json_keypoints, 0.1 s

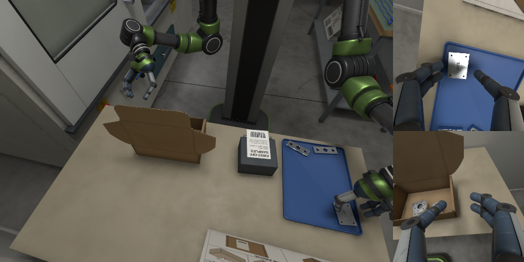R 454 -395 956, 82 0 -57, 0 -100 0, 44, tips 0 -31 145, 12 30 147, -12 30 147. L 670 345 859, 19 3 -98, 16 -99 0, 57, tips 0 38 146, 12 -36 146, -12 -36 147. Base. Camera 916 -29 1472, -55 -18 -82, -25 97 -4
{"right": {"points": [355.4, -394.5, 1025.3, 453.8, -362.9, 956.4, 453.6, -426.7, 956.4], "thumb": [0.0, -31.0, 145.4], "index": [11.5, 29.7, 146.8], "middle": [-11.5, 30.0, 146.5]}, "left": {"points": [647.5, 341.2, 976.9, 676.2, 306.8, 859.1, 663.7, 382.6, 859.0], "thumb": [0.0, 37.8, 145.8], "index": [11.5, -36.3, 146.5], "middle": [-11.5, -36.0, 146.6]}, "base": [0.0, 0.0, 0.000]}

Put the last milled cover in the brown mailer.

{"right": {"points": [355.7, -394.5, 1025.3, 454.1, -362.7, 956.4, 453.9, -426.9, 956.4], "thumb": [0.0, -31.0, 144.9], "index": [11.5, 30.1, 146.9], "middle": [-11.5, 30.0, 147.1]}, "left": {"points": [649.6, 340.8, 973.1, 675.5, 306.1, 854.8, 663.0, 381.9, 854.8], "thumb": [0.0, 37.5, 145.7], "index": [11.5, -36.0, 146.4], "middle": [-11.5, -36.0, 146.7]}, "base": [-0.1, -0.2, 0.000]}
